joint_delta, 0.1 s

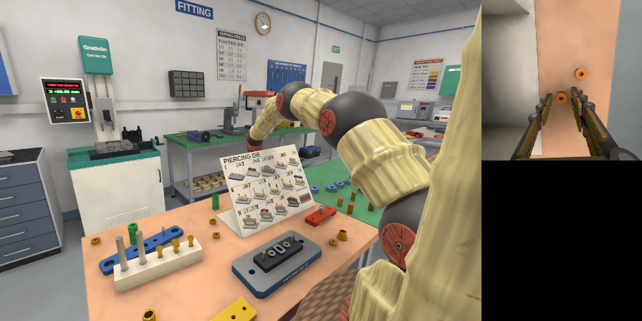R joints 15 55 16 49 0 60 65, 795 -211 25, 0 0 -100, 98 17 0, 41. Torso joints 240. Base. Camera -44 337 496, 83 -47 -29, -49 -87 1

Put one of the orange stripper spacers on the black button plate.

R500501501501500496500500 B500500500
